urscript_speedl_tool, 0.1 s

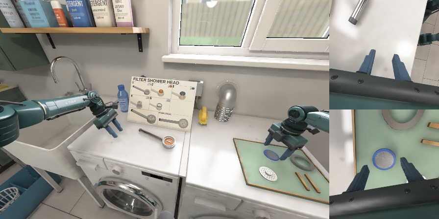R 516 465 362, 0 100 -1, 15 -1 -99, 72. L -248 445 459, 43 89 -11, -24 -1 -97, 40. Base. Camera 512, 0 55 84, 100 0 0

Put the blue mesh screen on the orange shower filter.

speedl(in_tool([0.000, 0.006, 0.060, 0.00, 0.00, 0.00]), a=5) # right
rq_move(88) # right
speedl(in_tool([0.000, 0.000, 0.000, 0.00, 0.00, 0.00]), a=5) # left
rq_move(163) # left
set_base([0.000, 0.000, 0.00])
